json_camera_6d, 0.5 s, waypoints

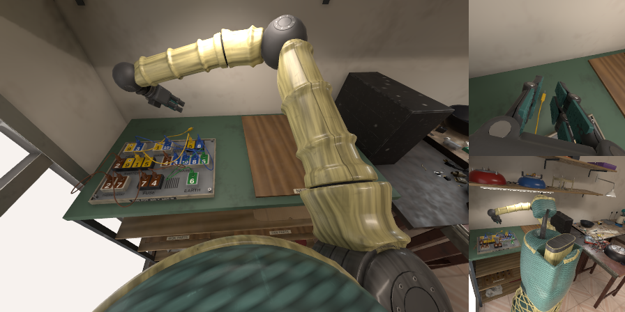R -266 -236 724, 33 8 94, 87 35 -34, 26. Base. Head -22 46. Camera 520, 0 -69 -72
{"arm": {"position": [-0.266, -0.236, 0.724], "rotation": [0.354, -0.934, -0.041, 0.874, 0.346, -0.340], "gripper": 0.026}, "base": [0.000, 0.000, 0.000], "head": [-0.387, 0.804]}

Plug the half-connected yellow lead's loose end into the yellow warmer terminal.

{"arm": {"position": [-0.256, -0.178, 0.803], "rotation": [0.346, -0.916, -0.203, 0.833, 0.399, -0.383], "gripper": 0.026}, "base": [0.000, 0.000, 0.000], "head": [-0.385, 0.804]}
